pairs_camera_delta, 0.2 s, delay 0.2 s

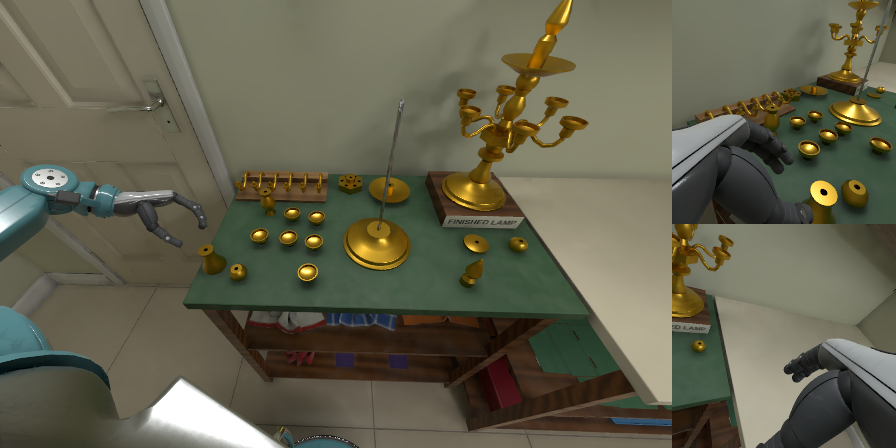R 449 68 205, -9 62 78, 76 -46 45, 96, tips 15 -12 123, 21 106 124, 4 106 125. L -321 17 542, 61 75 26, -51 62 -59, 46, tips 15 -16 125, 24 -77 125, 6 -77 125. Base. Camera 489, 0 -69 -72

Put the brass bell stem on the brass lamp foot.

R: position x=+0 y=+0 z=+0 | L: position x=+1 y=+7 z=-2 rotation rx=-0.2 ry=+0.2 rz=+0.2 grip=+1 thumb thumb_x=+0 thumb_y=+0 thumb_z=+0 index index_x=+0 index_y=+0 index_z=+0 middle middle_x=-1 middle_y=+0 middle_z=+0 | base forward=+0 left=+0 turn_left=+0.0
